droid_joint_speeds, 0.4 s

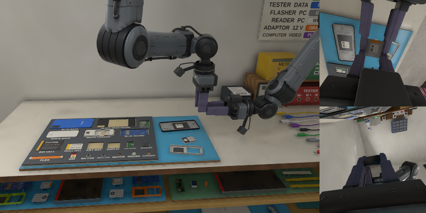R joints -13 35 -65 72 3 55 4, 144 -59 134, 38 93 0, -93 38 0, 34. L joints -1 10 -60 97 -63 -85 11, 155 -33 144, 1 -1 -100, -93 37 -1, 33. Torso joints 693. Base. Camera -499 472 499, 81 -42 -40, -46 -89 1

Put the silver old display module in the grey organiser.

[0.00, 0.00, 0.00, 0.00, 0.00, 0.00, 0.00, 0.48, 0.00, 0.00, 0.00, 0.00, 0.00, 0.00, 0.00, 0.67, 0.000, 0.000, 0.000, 0.000]
